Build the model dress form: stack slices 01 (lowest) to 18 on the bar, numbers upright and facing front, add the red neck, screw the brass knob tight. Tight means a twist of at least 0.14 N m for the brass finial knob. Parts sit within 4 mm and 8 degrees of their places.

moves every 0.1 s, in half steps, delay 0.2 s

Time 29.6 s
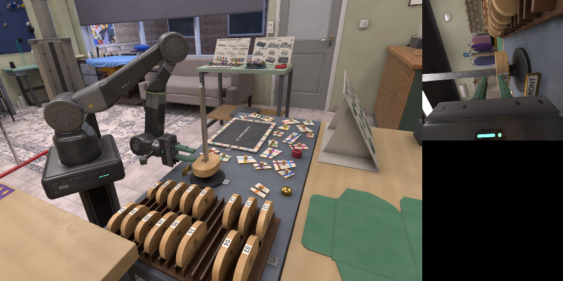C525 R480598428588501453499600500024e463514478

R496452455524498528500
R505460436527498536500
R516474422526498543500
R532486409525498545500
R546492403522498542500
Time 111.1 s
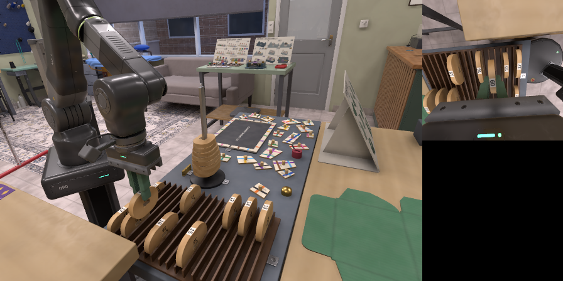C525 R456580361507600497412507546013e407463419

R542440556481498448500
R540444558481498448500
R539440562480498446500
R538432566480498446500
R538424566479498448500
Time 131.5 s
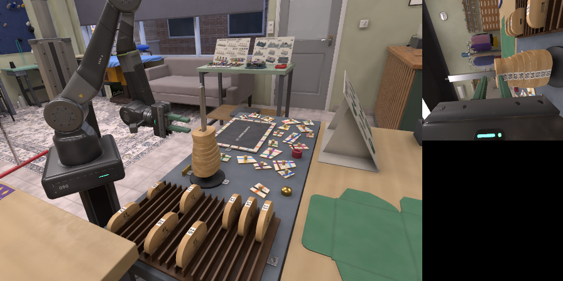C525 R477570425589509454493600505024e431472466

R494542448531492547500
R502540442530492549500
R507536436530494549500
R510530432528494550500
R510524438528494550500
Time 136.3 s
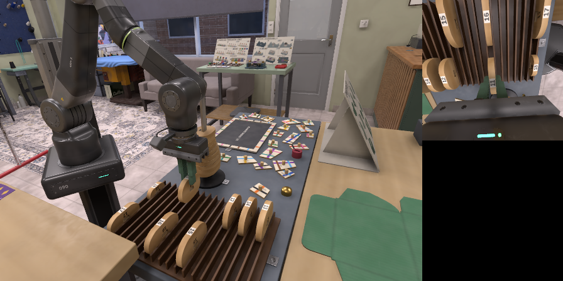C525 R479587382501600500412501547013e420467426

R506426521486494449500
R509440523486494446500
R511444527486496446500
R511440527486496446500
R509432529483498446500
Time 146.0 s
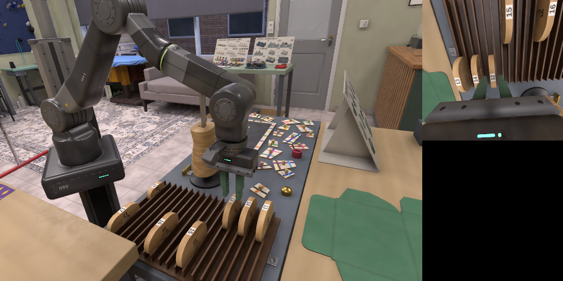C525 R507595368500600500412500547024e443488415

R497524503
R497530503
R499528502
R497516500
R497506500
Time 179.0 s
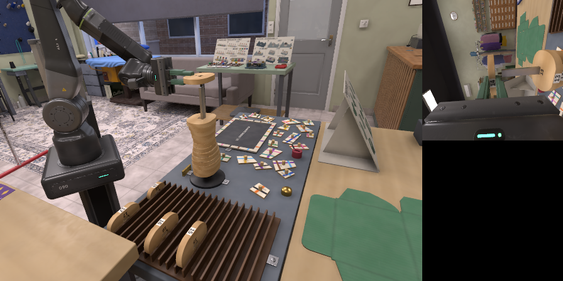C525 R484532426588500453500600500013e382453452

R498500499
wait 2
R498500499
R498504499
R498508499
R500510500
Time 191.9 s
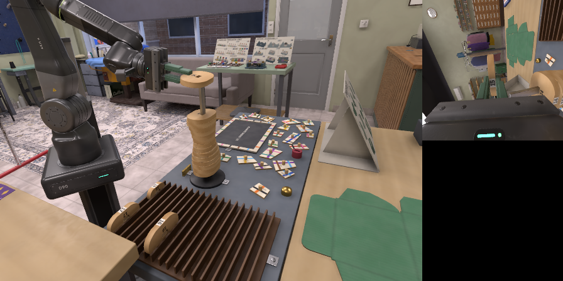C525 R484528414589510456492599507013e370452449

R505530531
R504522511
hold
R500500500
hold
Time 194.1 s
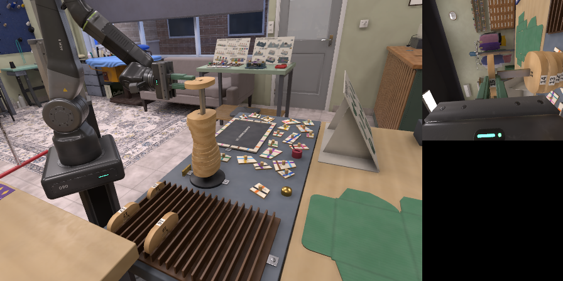C525 R485536425588500453500600500013e387453453

R498512499
R498508499
hold
hold
hold
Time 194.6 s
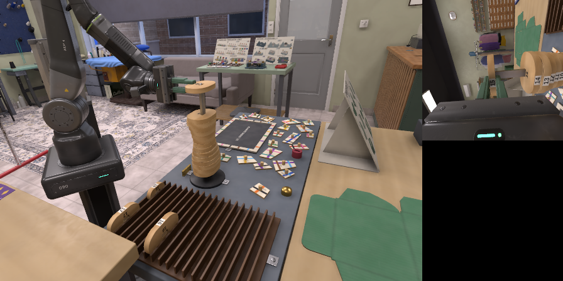C525 R485538425589500453500600500013e390454454

R497526497
R497552497
R500560500
R500550500
R498528499
R497508497
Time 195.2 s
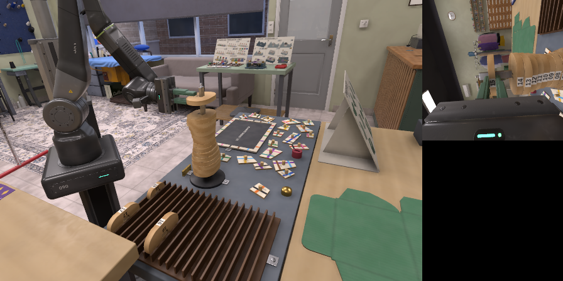C525 R485548425589500454500600500013e403458457

hold
hold
R500500500500500500511
hold
hold
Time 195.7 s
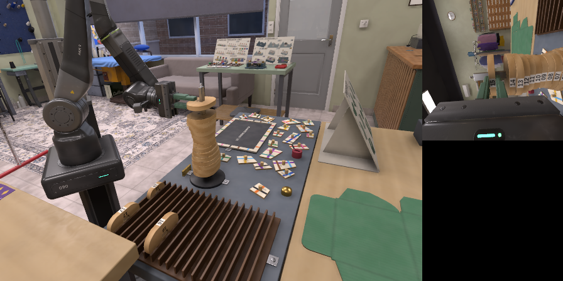C525 R485551425589500454500600500013e409460458

hold
R497498497
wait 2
R494500500
R490502502
R488504505
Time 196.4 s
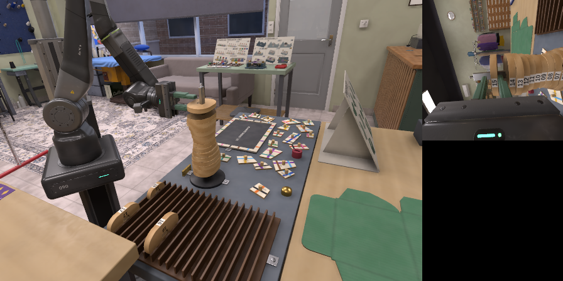C525 R485551425589500454500600500024e409460458

R488504505
R489502504
R489502504
R489504504
R488504505
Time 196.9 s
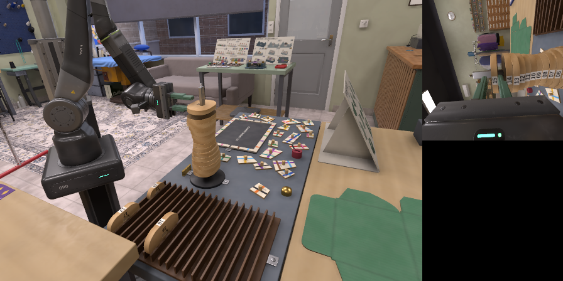C525 R482552426589500453500600500024e410460459

R486502504
R483502504
R476500498502500504500
R468500486504500508500
R461510459511500518500
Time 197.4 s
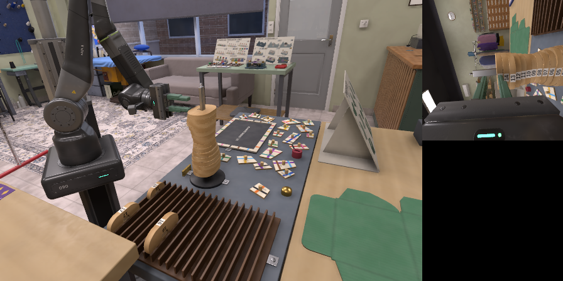C525 R478553427589502454498600501024e408460461

R461528435518500528500
R468544420521498537500
R476556417525498542500
R484560413527498546500
R490562413525498548500
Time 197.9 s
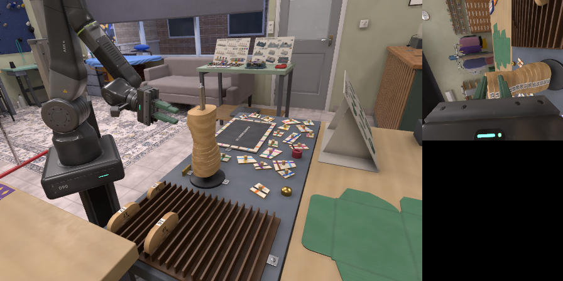C525 R470560413586527456476596513024e395455451

R494562408525498548500
R497560408527498546500
R492558407525500548500
R488556409524502549500
R487552413524502549500
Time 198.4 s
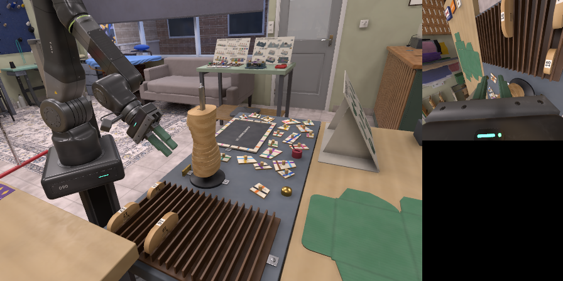C525 R469577387562573471436568534024e396456437

R485548419522502548500
R485542425522500548500
R487538429524500546500
R487534434521500544500
R489530441517500538500
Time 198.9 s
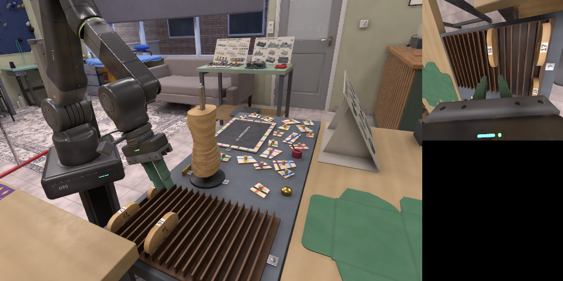C525 R466590365524597490415526545024e411465420

R492530454512500529500
R493532465507502519500
R496520483504502511500
hold
R499498502
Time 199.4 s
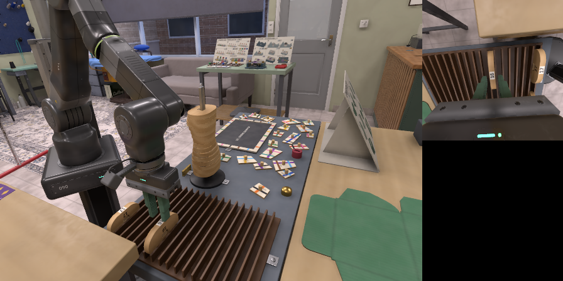C525 R464597354501600500412501547024e422474408

hold
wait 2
R497498503
R497496503
hold
hold
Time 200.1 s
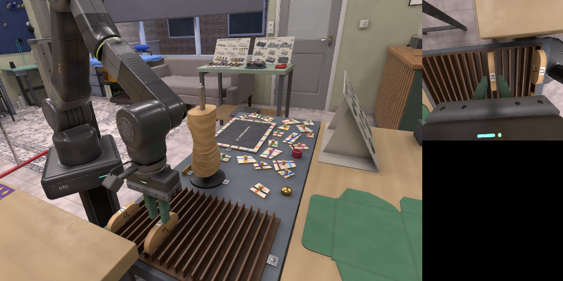C525 R464598354500600500412500547024e423475407

hold
R497514500
R497530500
R497534500
R499528502
R499514502
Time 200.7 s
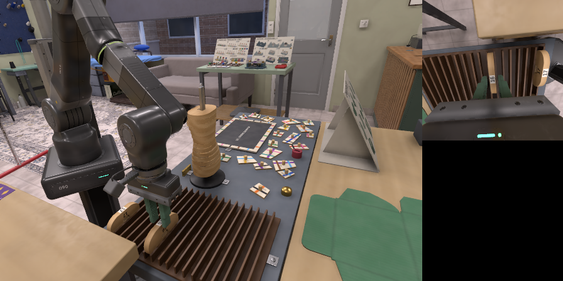C525 R464602354500600500412500547024e424477406

R499504502
hold
hold
R497498500500500500476
hold
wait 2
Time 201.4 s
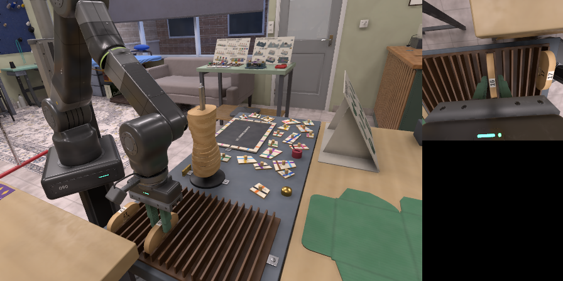C525 R464605354500600500412500547024e426479405

R499498502
hold
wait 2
R499464502
R499426502
R499394502498500499500
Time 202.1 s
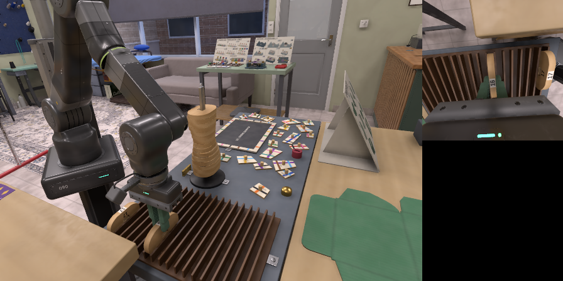C525 R464604354500600500412500547013e426479405

R500386506498498493500
R509392523492498478500
R521406544487498460500
R530424557482498450500
R532436561480498446500
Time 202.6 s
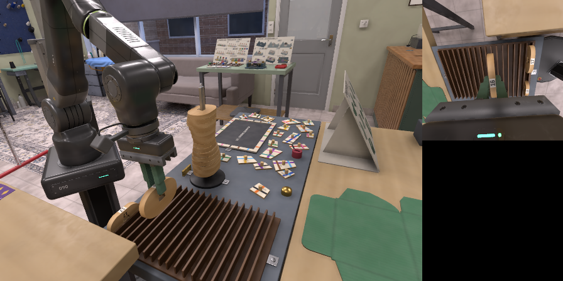C525 R467575359516599495412517545013e408463420

R531440563480498446500
R528434566480498446500
R528428569479498448500
R529420571479498448500
R527414573479500448500
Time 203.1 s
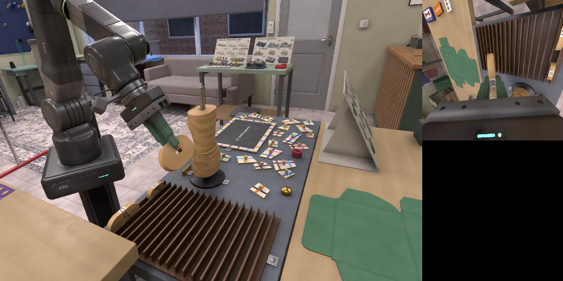C525 R474559374556580480429559538013e391455435

R526412577477500449500
R525412584476502448500
R526416590475504450500
R524428602475508452500
R523444609475510455500
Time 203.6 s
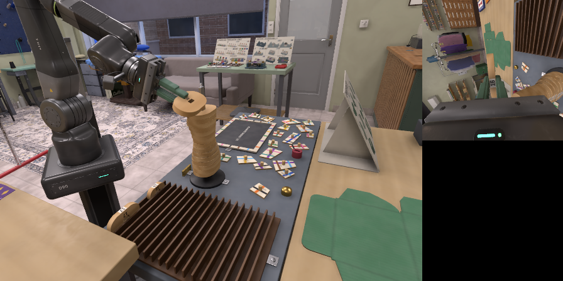C525 R481537395585540466466592521013e372452448

R519468608476508464500
R515494599478506473500
R510518569485504484500
R507530538
R504524514497500497500
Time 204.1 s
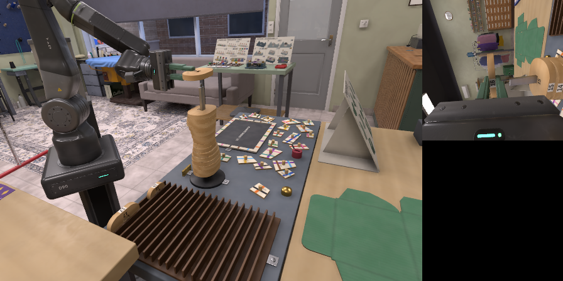C525 R486529422588502453499600501013e378452450

hold
hold
R498498499
hold
hold
R500500497
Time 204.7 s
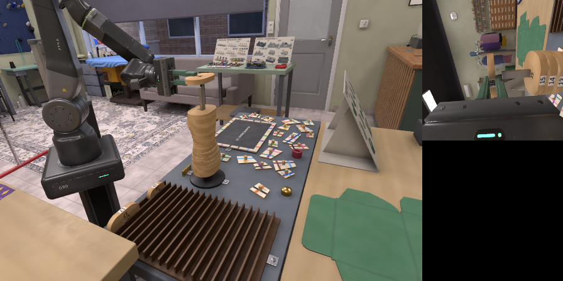C525 R486532424588500453500600500013e384453452

hold
hold
R498500499
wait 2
R498502499
R498504499
R498508499
R498510499
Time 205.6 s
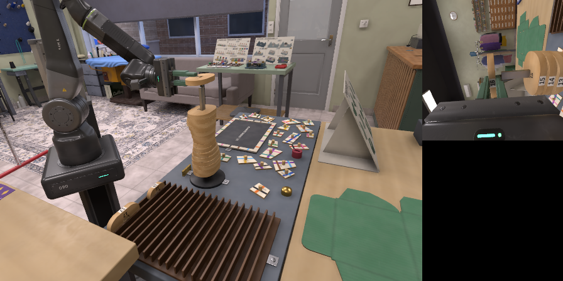C525 R486533424588500453500600500013e384453452

R498512499
R498512499
R498510499
R498510499
R498510499
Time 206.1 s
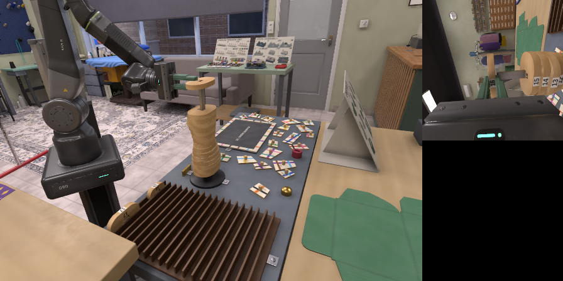C525 R486536424588500453500600500013e388454453

R498510499
R498508499
hold
hold
hold
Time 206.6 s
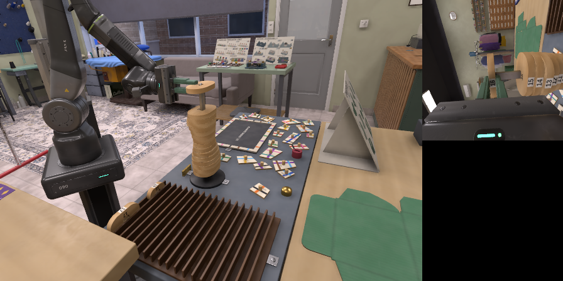C525 R486539424588500453500600500013e392454454

R498518499
R498536499
R500542500
R498534499
R498518499
hold
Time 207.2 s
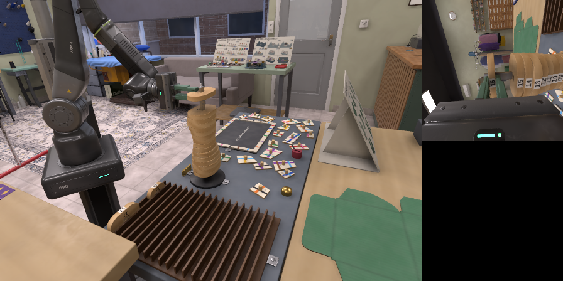C525 R486546424588500453500600500013e404458456

hold
R497500497500500500511
hold
hold
hold
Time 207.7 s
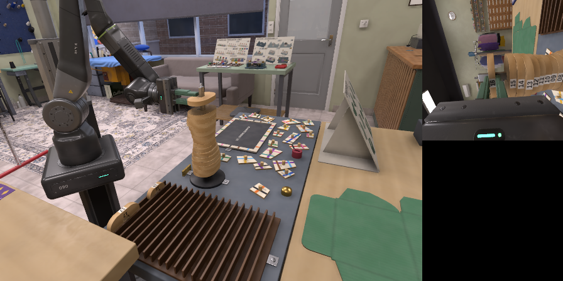C525 R486547424588500453500600500013e405458457

hold
hold
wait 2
R496500502
R490502505
R488504505
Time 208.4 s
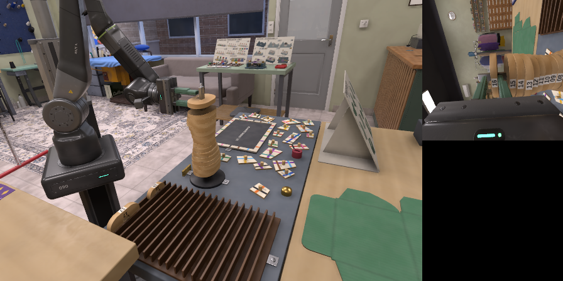C525 R486547424588500453500600500024e405458457

R487504502
R489504504
R489504504
R488502505
R488502505
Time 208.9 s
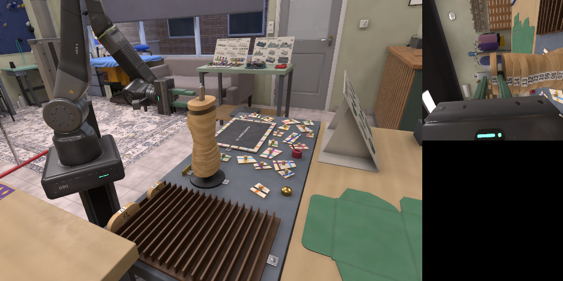C525 R484548425588500453500600500024e405458458

R488502505
R485504503
R475502502502500501500
R464502496505500507500
R457512474511500518500
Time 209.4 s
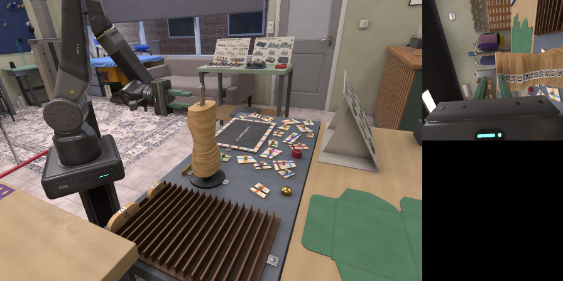C525 R480550427588500453499600500024e405458459

R452530449518498528500
R452550433521496537500
R454564430525496542500
R456572428527498546500
R457572427525498548500
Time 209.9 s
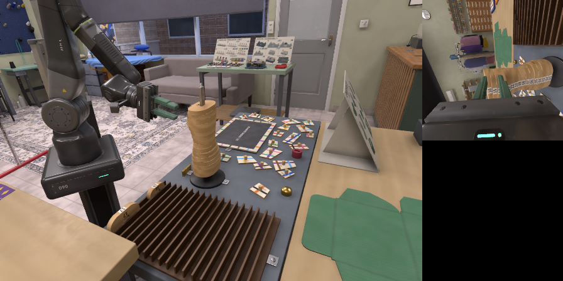C525 R469557416586527457477596513024e390454452

R457570427524498549500
R457568427522500548500
R458558435522502542500
R463550445519502537500
R465546449517502535500
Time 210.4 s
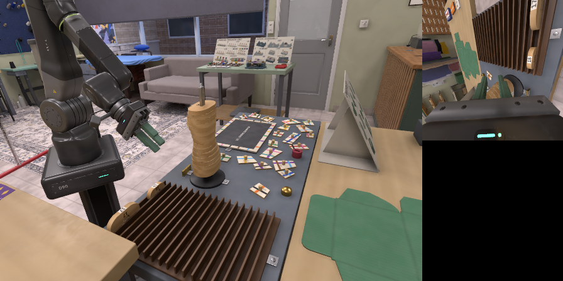C525 R457577395564571470437570533024e386453443

R457548445519502540500
R451550440522502545500
R447546439522500548500
R448542443522500548500
R453538447521502544500
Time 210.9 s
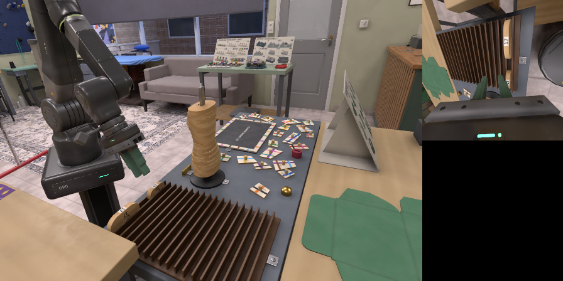C525 R446589381532594486417535543024e396457430

R459536452517502538500
R470536461512500529500
R481532473507500519500
R489518488504500511500
hold
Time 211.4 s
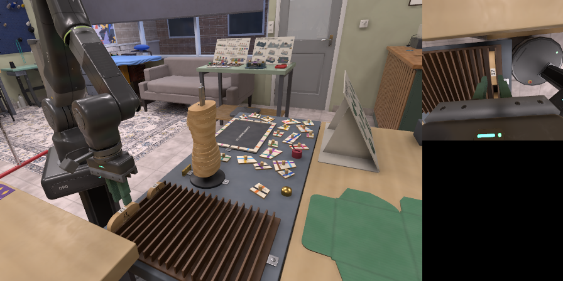C525 R437598370503600499411503546024e406463417

R499500502
R499500502
hold
hold
R497498503
hold
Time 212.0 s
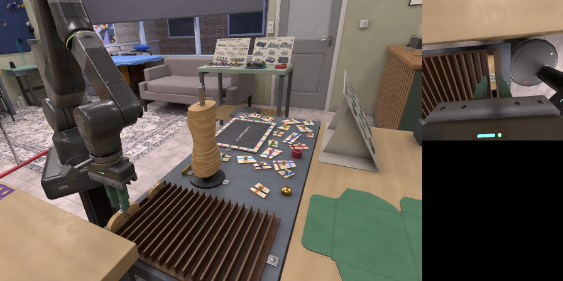C525 R436600369500600500411500547024e409466414

hold
R500500503
R502512501
R500526500
R500530500
R499526502
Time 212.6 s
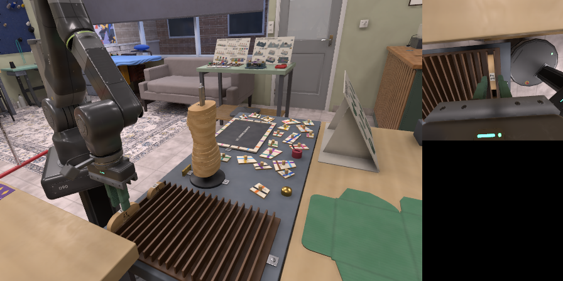C525 R436601369500600500411500546024e410466414

R499514502
hold
hold
R499498502500500500476
hold
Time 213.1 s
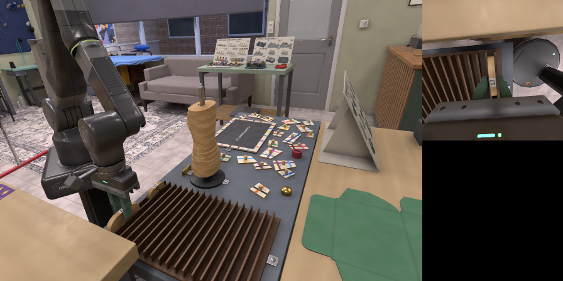C525 R436607369500600500411500547024e413469411

hold
hold
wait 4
R497468500
R497434500
R499406502
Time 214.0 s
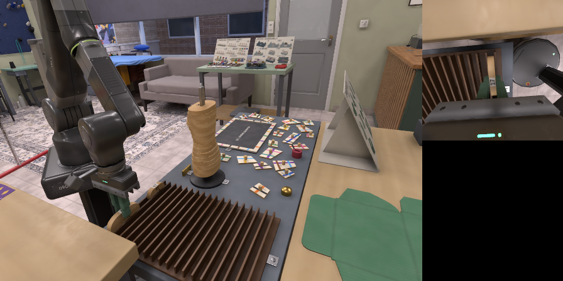C525 R437606369500600500411500546013e413469411

R502396504500500497500
R519396511493500484500
R537404521487498468500
R551422530484498457500
R558438536482498453500
